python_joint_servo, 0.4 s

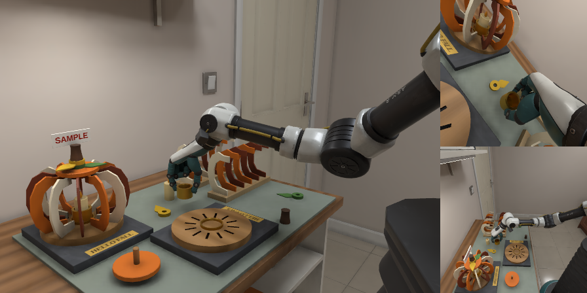R joints 24 41 73 39 -63 -4, 526 -539 74, 0 -1 -100, 99 -13 0, 24, tips 15 20 124, 15 73 125, 6 44 66, -9 40 59, -21 39 53. Torso joints 449. Base. Camera 279 320 422, 17 -95 -25, -98 -17 1
arm.servo_j([0.414, 0.709, 1.270, 0.684, -1.104, -0.076])
arm.gripper.move(0.024)
arm.move_thumb(0.015, 0.020, 0.124)
arm.move_index(0.015, 0.073, 0.125)
arm.move_middle(0.006, 0.044, 0.066)
arm.move_ring(-0.009, 0.040, 0.059)
arm.move_little(-0.021, 0.039, 0.053)
torso.move(0.449)
base.move(0.000, 0.000, 0.000)

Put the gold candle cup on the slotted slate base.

arm.servo_j([0.109, 0.786, 1.753, 0.632, -1.186, 0.272])
arm.gripper.move(0.009)
arm.move_thumb(0.016, 0.032, 0.122)
arm.move_index(0.016, 0.062, 0.123)
arm.move_middle(0.006, 0.045, 0.063)
arm.move_ring(-0.010, 0.041, 0.057)
arm.move_little(-0.021, 0.041, 0.052)
